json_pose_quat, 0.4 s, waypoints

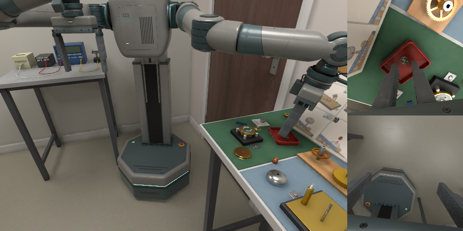R 513 -101 192, 0 0 -100, 0 -100 0, 128. L 624 576 29, -11 -18 -98, 85 -53 0, 24. Camera 1161 285 375, -87 -10 -49, -10 99 -2
{"right": {"position": [0.513, -0.101, 0.192], "rotation": [0.000, 1.000, 0.000, -0.001], "gripper": 0.128}, "left": {"position": [0.624, 0.576, 0.029], "rotation": [0.052, 0.869, 0.483, -0.094], "gripper": 0.024}}

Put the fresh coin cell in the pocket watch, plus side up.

{"right": {"position": [0.512, -0.102, 0.192]}, "left": {"position": [0.551, 0.542, 0.051], "rotation": [0.041, 0.919, 0.380, -0.099], "gripper": 0.031}}
